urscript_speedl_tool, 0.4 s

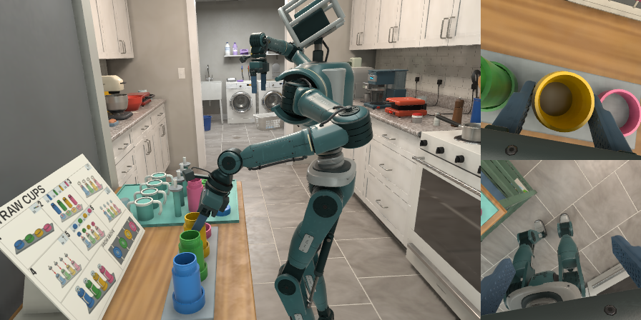R 79 151 1527, 0 100 0, 39 0 92, 110. L -136 433 791, -51 86 -2, -4 1 100, 57. Base. Camera 522, -1 30 95, 100 3 0

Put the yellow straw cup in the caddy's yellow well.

speedl(in_tool([0.000, 0.000, 0.000, 0.00, 0.00, 0.00]), a=5) # right
rq_move(0) # right
speedl(in_tool([0.000, 0.001, 0.002, 0.01, -0.01, 0.01]), a=5) # left
rq_move(87) # left
set_base([0.000, 0.000, 0.000])
